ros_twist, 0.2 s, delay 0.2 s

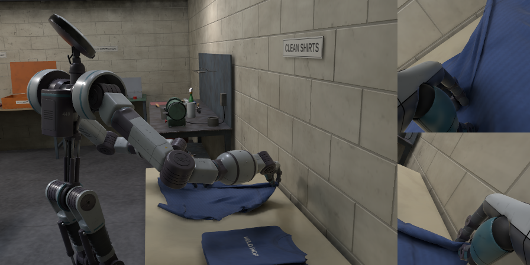R 599 -725 109, 38 5 -92, 92 10 38, 0, tips 18 51 152, 32 63 154, 4 67 155. L 564 -288 22, 0 0 -100, -71 70 -1, 34, tips 22 -32 153, 30 -86 155, 6 -86 154. Base. Camera -1045 -1544 774, 77 60 -22, 61 -79 -3

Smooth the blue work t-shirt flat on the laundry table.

right_twist: {linear: {x: 0.011, y: -0.045, z: -0.031}, angular: {x: 0.04, y: -0.13, z: -0.15}}
right_gripper: {position: 0.000}
right_thumb: {thumb_x: 0.001, thumb_y: 0.009, thumb_z: -0.002}
right_index: {index_x: 0.000, index_y: 0.000, index_z: 0.000}
right_middle: {middle_x: 0.000, middle_y: -0.007, middle_z: -0.002}
left_twist: {linear: {x: 0.000, y: 0.000, z: 0.000}, angular: {x: 0.00, y: 0.00, z: 0.00}}
left_gripper: {position: 0.033}
left_thumb: {thumb_x: 0.000, thumb_y: 0.000, thumb_z: 0.000}
left_index: {index_x: 0.000, index_y: 0.000, index_z: 0.000}
left_middle: {middle_x: 0.000, middle_y: 0.000, middle_z: 0.000}
cmd_vel: {linear: {x: 0.000, y: 0.000}, angular: {z: 0.00}}
